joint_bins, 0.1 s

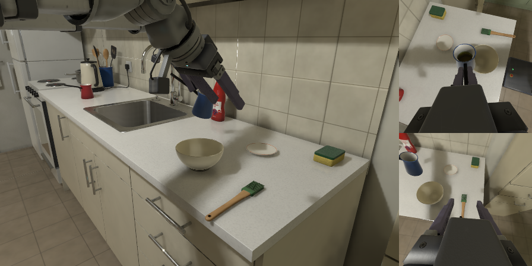R joints -14 9 38 -10 -45 14, 654 -47 267, 72 6 -70, 8 -100 0, 56. L joints 16 174 174 33 -87 -85, 818 260 232, 20 -50 -84, -93 -37 0, 9. Torso joints 854. Camera 289 -399 381, 61 72 -34, 76 -65 0

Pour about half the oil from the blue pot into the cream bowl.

128 128 128 128 128 128 179 123 122 122 117 129 134 0 128
